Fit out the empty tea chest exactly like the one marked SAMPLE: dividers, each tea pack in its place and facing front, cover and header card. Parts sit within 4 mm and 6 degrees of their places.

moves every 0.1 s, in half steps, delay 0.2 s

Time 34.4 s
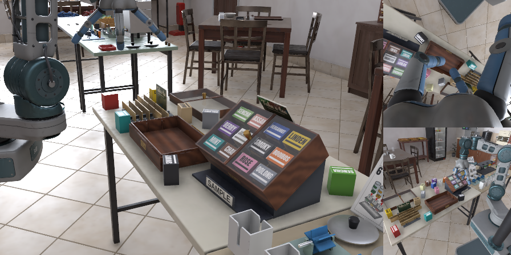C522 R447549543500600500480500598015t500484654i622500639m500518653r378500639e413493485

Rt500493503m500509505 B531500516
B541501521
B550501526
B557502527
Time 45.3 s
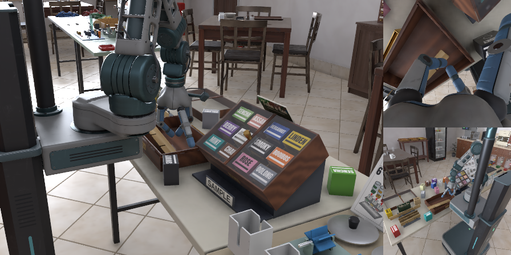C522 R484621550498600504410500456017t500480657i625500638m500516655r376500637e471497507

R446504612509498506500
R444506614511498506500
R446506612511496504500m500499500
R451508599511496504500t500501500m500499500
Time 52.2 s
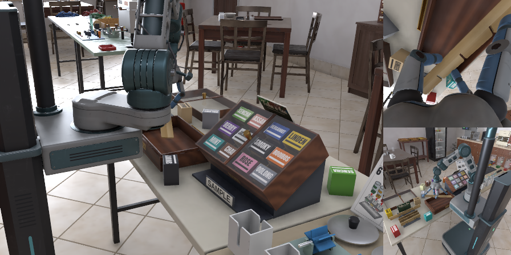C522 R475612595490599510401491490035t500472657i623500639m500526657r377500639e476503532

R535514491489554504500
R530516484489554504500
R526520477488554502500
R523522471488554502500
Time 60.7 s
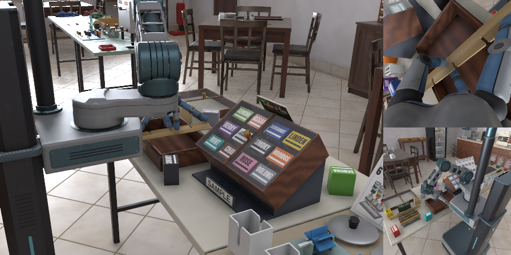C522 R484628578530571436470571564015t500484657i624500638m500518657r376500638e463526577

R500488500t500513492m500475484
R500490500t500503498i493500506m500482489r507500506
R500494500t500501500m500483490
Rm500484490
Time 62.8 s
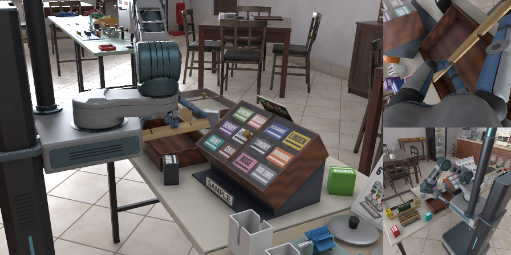C522 R483625578530571436470571564000t500494659i623500639m500512659r377500639e463524576

R500496500t500521486i493500505m500468478r507500505
Ri493500505r507500505
Ri493500505r507500505
Ri493500505r507500505
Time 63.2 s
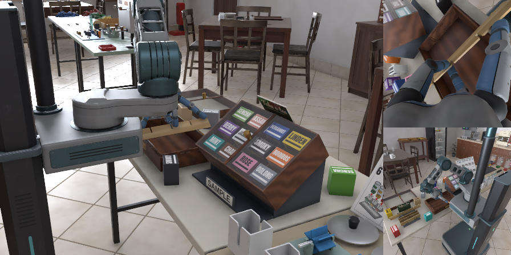C522 R483624579530571436470571564000t500495658i615500645m500511658r384500645e463524576

Ri493500504r507500505
Rt500520488i504500497r492500494
Ri507500495
Ri510500493r492500494
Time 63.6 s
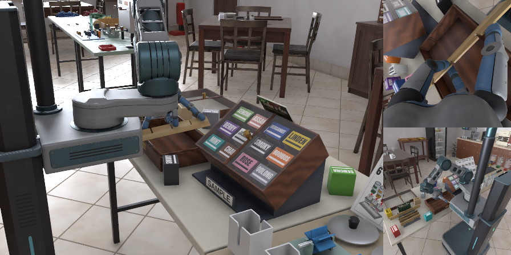C522 R483624579530571436470571564000t500495658i607500651m500511658r393500651e463524576

Ri509500493r495500496
Ri508500493r495500496
Ri508500493r492500493
Ri508500493r493500494
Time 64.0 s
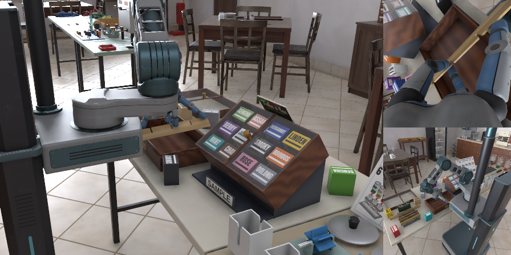C522 R483624579530571436470571564000t500495659i615500645m500511658r384500645e463524576

Rr494500495
hold
hold
R502478498509508494500
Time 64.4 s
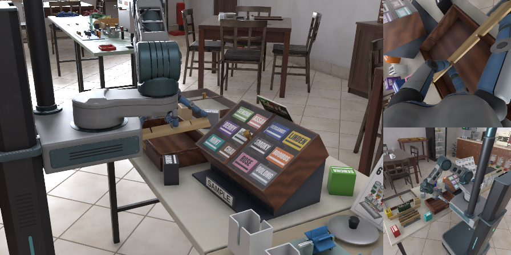C522 R483624579530571436470571564000t500495659i624500637m500511658r377500639e463524576

R504452497520520488500
R505422495535536481500
R509404494547550477500
R509406494551560478500e522436368
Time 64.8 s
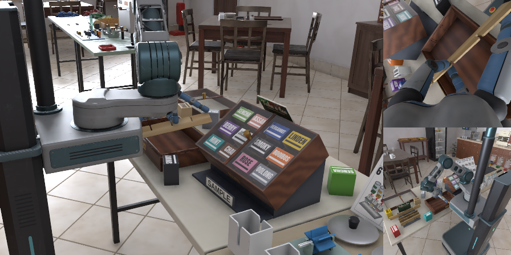C522 R484621579530573438475568568000t500495659i626500636m500511658r375500637e464519571

R509426492551566480500
R509456492550570485500
R509486494549572489500
R509518494548574493500e509480417
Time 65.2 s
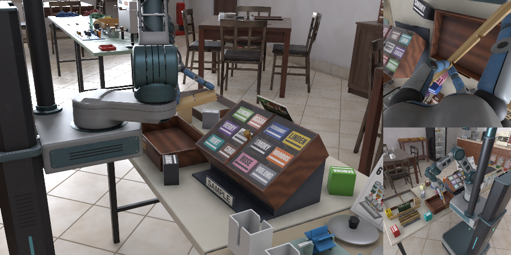C522 R485601578520589460521536591000t500495659i626500636m500511658r375500637e469505545

R509546494547574499500e515482436
R507574495544572506500e512498455
R505588495539568511500e512512475
R503578495530552511500e515510493
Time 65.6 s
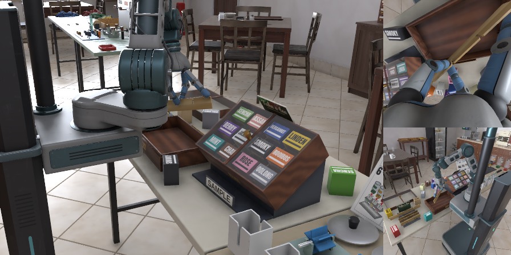C522 R487604577511598486569503572000t500495659i626500636m500511658r375500637e471501527

R504556497520534509500
R502530498509516506500
hold
R500502498502500500500
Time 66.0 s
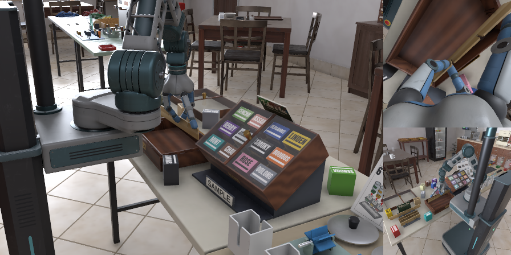C522 R488619577502600505592496540000t500495659i626500636m500511658r375500637e474503524

hold
hold
R500502500
R502504498500498500500
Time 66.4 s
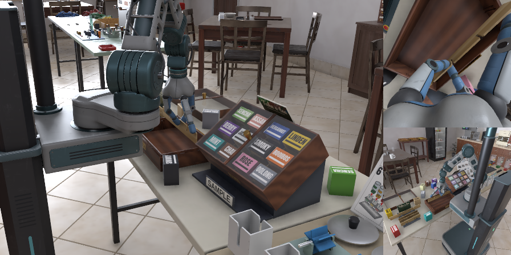C522 R488620577502600507593496537000t500495659i626500636m500511658r375500637e474503524

R501506496
R501508496500498500500
R502510498
R502510500
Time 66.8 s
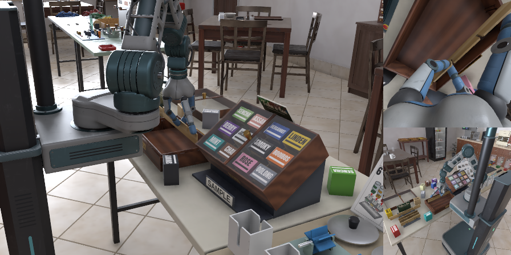C522 R488621577502600507592496538000t500495659i626500636m500511658r375500637e474504524

R500510500
R500510500
R500512500
R500512500
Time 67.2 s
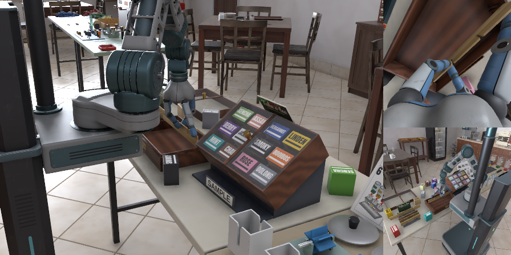C522 R488623576502600507592496539000t500495659i626500636m500511658r375500637e475505525

R500512500
R502512498
R502512498
R502512498
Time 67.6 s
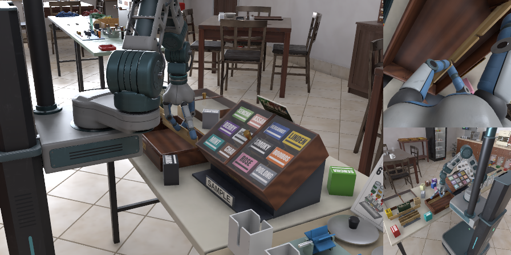C522 R488626577502600507592496539000t500495659i626500636m500511658r375500637e475506527

R501512496r499500499
R500500500m500480488r498500497
R502500498r497500496
Rm500479488
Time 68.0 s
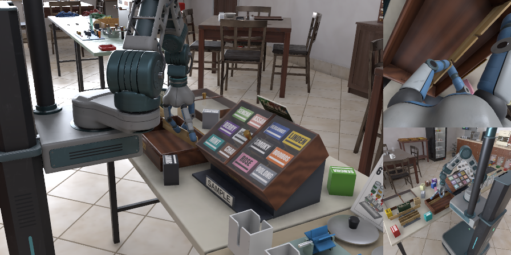C522 R488628577502600507592496539000t500495658i626500636m500511658r374500636e475507528

Rr500500499
Rr502500502
hold
hold
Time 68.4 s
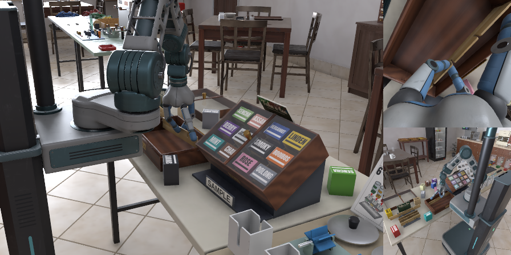C522 R488627577502600507592496539000t500496658i626500636m500512659r371500634e475506528

R504502497
R503506495
R503508495498500502500
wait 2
R502500498500500500500
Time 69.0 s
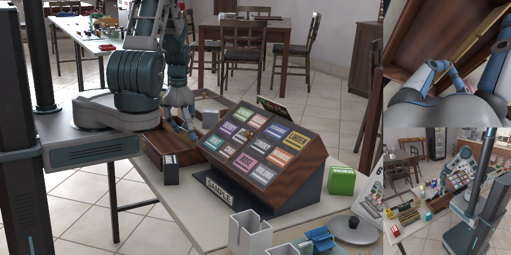C522 R488628577501600507592496539000t500496658i626500636m500513659r373500635e476507528

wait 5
R502502498
R502506500500502498500
R502508500
hold
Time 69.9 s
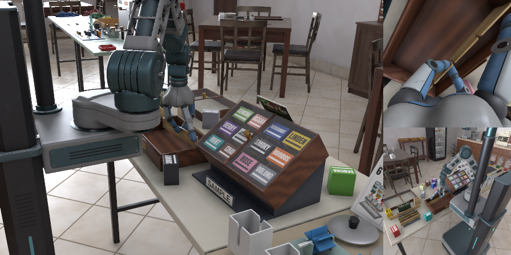C522 R488628577501600507592497539000t500496658i626500636m500513659r373500636e476507528

R500500500
R502500500
R502502500
hold
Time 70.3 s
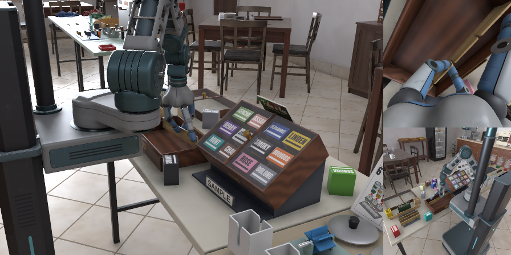C522 R488628577502600507592496539000t500496658i626500636m500513659r374500636e475506528

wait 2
R502500498
R504490497
R504476497
R502468498
R500470498500498500500
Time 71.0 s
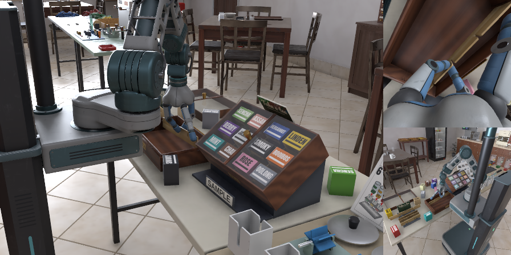C522 R488627577502600506592496539000t500496658i626500636m500513659r374500636e475506528

R500482500
hold
hold
hold
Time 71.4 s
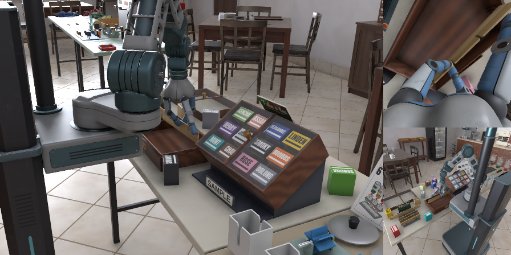C522 R488621576502600507592496539000t500497658i626500636m500513659r374500636e475503524

R498502502504502499500
R497504505507502497500
R494506503507500497500
R494506503507500497500
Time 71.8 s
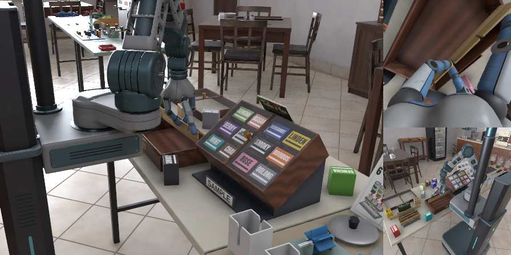C522 R488621577502600507592495539000t500497658i626500636m500513659r374500636e475503524

hold
hold
hold
R499500504
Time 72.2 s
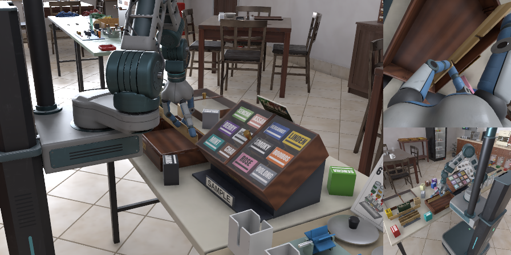C522 R487622577504599512592491538000t500497658i626500636m500513659r374500636e473503523

R497502507
R497506507502498500500
R497508507
R495510507
R496512509502500502500
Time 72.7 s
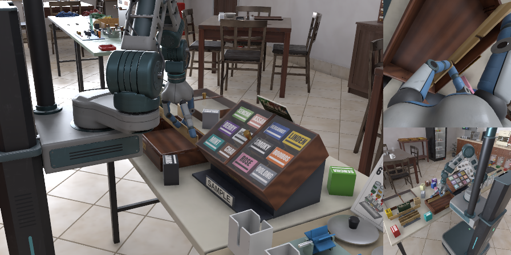C522 R488623577504599512592491538000t500497658i626500636m500513659r374500636e473503524

R496512509
R497510507
R497510507
R499512506
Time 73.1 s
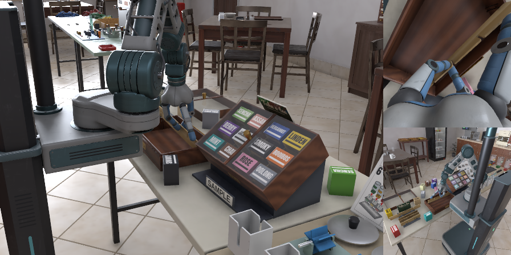C522 R487626577504599513592491538000t500497658i626500636m500514659r374500636e474504525

R499512506
R497512507
R497510507
hold
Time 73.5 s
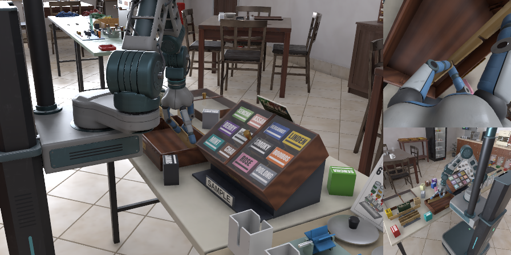C522 R487628577504599513592491538000t500497658i626500636m500514660r374500636e474506527

Rm500485493r501500501
Ri499500501
Ri498500502
R499498508m500483491
R499486508
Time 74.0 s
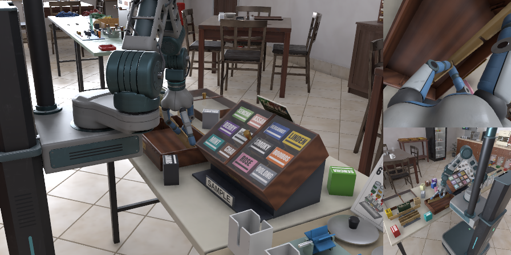C522 R487629577504599513592492538000t500498657i626500636m500515660r374500636e475506527

R499470508t500516490
R499464504i501500499
R500468500
R502480500t500513492m500480490
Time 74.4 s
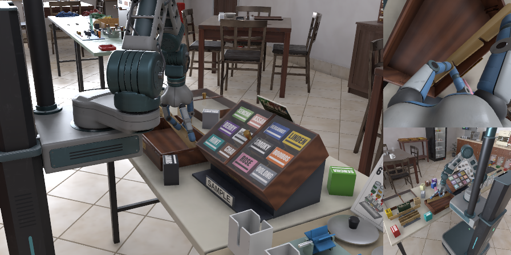C522 R487625578504599514592491538000t500501656i625500637m500517661r374500636e474505526

hold
hold
hold
R500500498497500494500
R500502498494500491500
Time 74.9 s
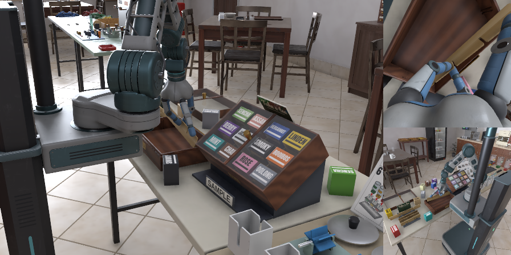C522 R487622578504599513592491538000t500501656i626500636m500518661r374500636e474503523

R498504498491500485500
R499506496488500482500e487500531
R499506496491500483500
R502504498494500489500e496498523
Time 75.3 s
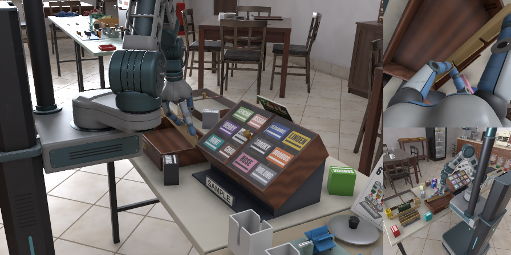C522 R487622578510599510591487539000t500501656i626500636m500518661r374500636e472503525

hold
R500500500498500498500
hold
R500500500
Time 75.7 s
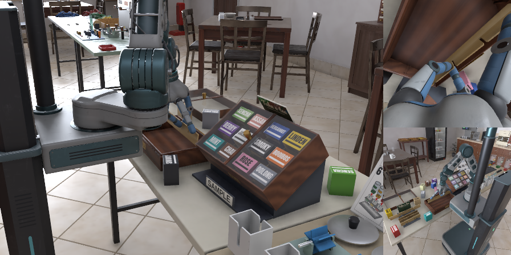C522 R487623577518598505590481539000t500501656i626500636m500518661r374500636e471502530

hold
R500504500
R500510500
R500512500
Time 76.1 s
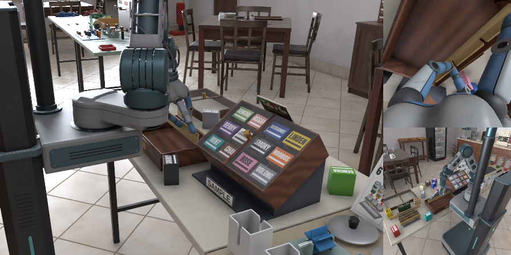C522 R488623577519598504590481540000t500501656i626500636m500518661r374500636e470502530

R500510500
R500510500
R500512500
R500512500
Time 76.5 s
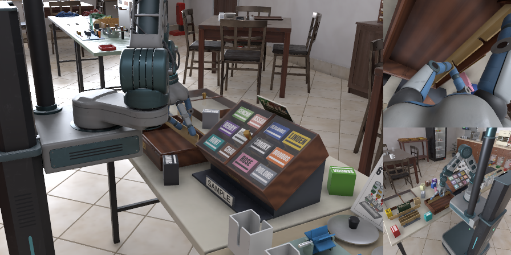C522 R488626577519598504590481540000t500501656i626500636m500518661r374500636e471503532

R500510500502500500500
R500510500
R500510498
R500512498
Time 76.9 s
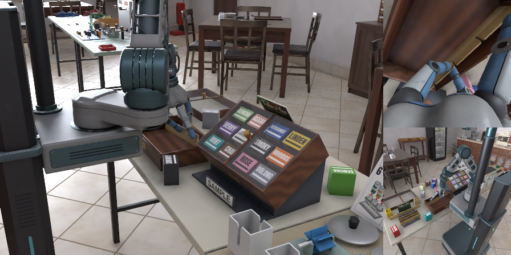C522 R488628577519598505590481539000t500501656i626500636m500518661r374500636e471505533

R500514498
hold
R500498500
hold
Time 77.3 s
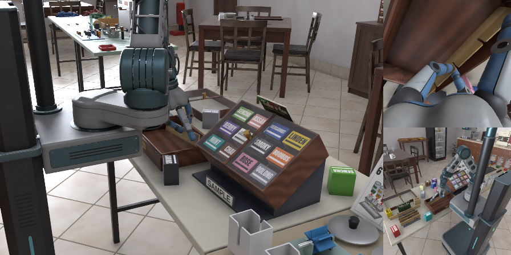C522 R488630577519598505590480539000t500506653i626500636m500521662r374500636e471505535

hold
hold
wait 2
R500498500496500501500t500505497m500485494
R500498500494500501500t500501499m500496499
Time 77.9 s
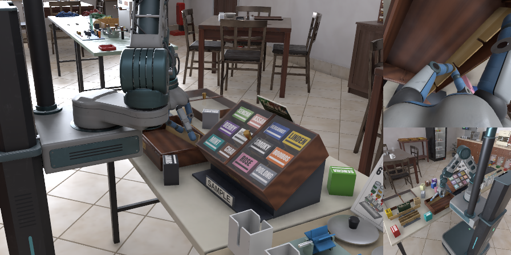C522 R488629577519598505590481539000t500506653i626500636m500521662r374500636e471505534

R500496502490500502500t500498500m500501500
R501496504488500502500t500496500m500503499
R503496504489500504500t500491500m500505498
R503496504491502504500t500482502i499500501m500502496r501500501
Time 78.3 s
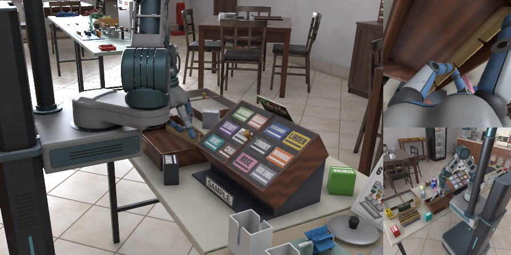C522 R488629577518598500590484540000t500504654i626500636m500523663r374500636e471506536

R502496502491502504500t500485503i498500502m500497497
R502498502493500505500t500490503m500492497r501500501
R502498502495500507500m500492498r501500501
R502498502497500507500m500494499
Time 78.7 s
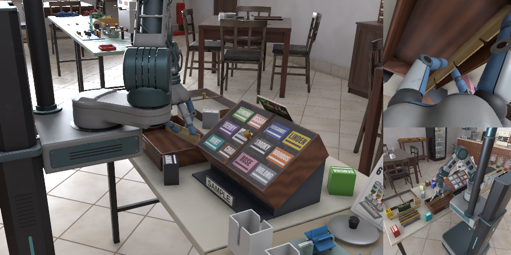C522 R488628577515599492591489541017t500487656i625500637m500523659r375500637e473506539

R503498504497500507500
R503498504497500507500
R503498504
R502498502497500505500
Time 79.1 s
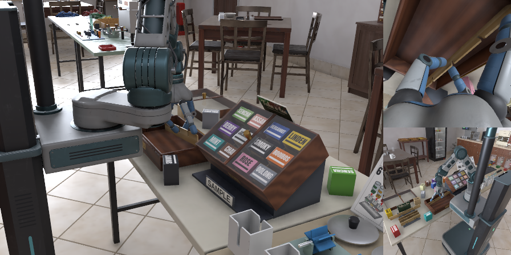C522 R488628578511599490591494541012t500485657i624500638m500517658r376500638e475507540

R502498500497500507500
R502498502499500506500
hold
hold
